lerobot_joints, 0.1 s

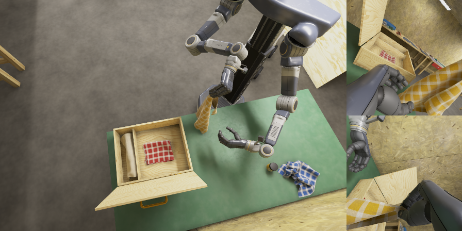R joints -5 67 -63 97 7 -86 9, 529 112 1228, 70 -23 -68, 52 82 26, 0, tips 13 38 125, 17 49 125, 3 49 126, -13 47 122, -27 49 110. L joints 53 49 -51 42 114 -85 -19, 546 263 1036, -23 -93 -28, -97 24 0, 36, tips 15 -21 124, 21 -72 126, 4 -72 125, -13 -73 122, -28 -74 109. Torso joints 706. Base. Camera 986 322 2060, -25 -29 -92, -75 66 0
{"right_j1.pos": -4.9, "right_j2.pos": 67.5, "right_j3.pos": -62.5, "right_j4.pos": 97.5, "right_j5.pos": 6.9, "right_j6.pos": -85.7, "right_j7.pos": 9.0, "right_grip.pos": 0, "right_thumb_x.pos": 13.1, "right_thumb_y.pos": 37.9, "right_thumb_z.pos": 125.0, "right_index_x.pos": 17.1, "right_index_y.pos": 49.5, "right_index_z.pos": 125.0, "right_middle_x.pos": 3.3, "right_middle_y.pos": 48.6, "right_middle_z.pos": 126.4, "right_ring_x.pos": -12.6, "right_ring_y.pos": 46.9, "right_ring_z.pos": 121.7, "right_little_x.pos": -27.2, "right_little_y.pos": 48.5, "right_little_z.pos": 109.6, "left_j1.pos": 52.6, "left_j2.pos": 48.5, "left_j3.pos": -50.8, "left_j4.pos": 42.0, "left_j5.pos": 114.1, "left_j6.pos": -84.6, "left_j7.pos": -19.2, "left_grip.pos": 37, "left_thumb_x.pos": 14.6, "left_thumb_y.pos": -21.5, "left_thumb_z.pos": 124.4, "left_index_x.pos": 20.8, "left_index_y.pos": -72.2, "left_index_z.pos": 125.7, "left_middle_x.pos": 4.1, "left_middle_y.pos": -72.2, "left_middle_z.pos": 125.2, "left_ring_x.pos": -12.5, "left_ring_y.pos": -72.7, "left_ring_z.pos": 121.7, "left_little_x.pos": -27.9, "left_little_y.pos": -74.4, "left_little_z.pos": 109.5, "t1.pos": 705.9, "forward.pos": 0.0, "left.pos": 0.0, "turn_left.pos": 0.0}

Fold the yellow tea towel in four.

{"right_j1.pos": -2.9, "right_j2.pos": 64.9, "right_j3.pos": -64.2, "right_j4.pos": 99.6, "right_j5.pos": 7.8, "right_j6.pos": -81.6, "right_j7.pos": 7.7, "right_grip.pos": 0, "right_thumb_x.pos": 17.8, "right_thumb_y.pos": 62.4, "right_thumb_z.pos": 115.2, "right_index_x.pos": 19.1, "right_index_y.pos": 36.7, "right_index_z.pos": 119.8, "right_middle_x.pos": 4.6, "right_middle_y.pos": 40.9, "right_middle_z.pos": 122.5, "right_ring_x.pos": -12.6, "right_ring_y.pos": 46.8, "right_ring_z.pos": 121.7, "right_little_x.pos": -27.2, "right_little_y.pos": 48.5, "right_little_z.pos": 109.6, "left_j1.pos": 52.5, "left_j2.pos": 48.1, "left_j3.pos": -50.6, "left_j4.pos": 39.0, "left_j5.pos": 113.9, "left_j6.pos": -86.1, "left_j7.pos": -22.2, "left_grip.pos": 37, "left_thumb_x.pos": 14.7, "left_thumb_y.pos": -21.2, "left_thumb_z.pos": 124.5, "left_index_x.pos": 20.8, "left_index_y.pos": -72.3, "left_index_z.pos": 125.7, "left_middle_x.pos": 4.1, "left_middle_y.pos": -72.3, "left_middle_z.pos": 125.1, "left_ring_x.pos": -12.5, "left_ring_y.pos": -72.8, "left_ring_z.pos": 121.7, "left_little_x.pos": -27.9, "left_little_y.pos": -74.6, "left_little_z.pos": 109.5, "t1.pos": 705.1, "forward.pos": 0.0, "left.pos": 0.0, "turn_left.pos": 0.0}
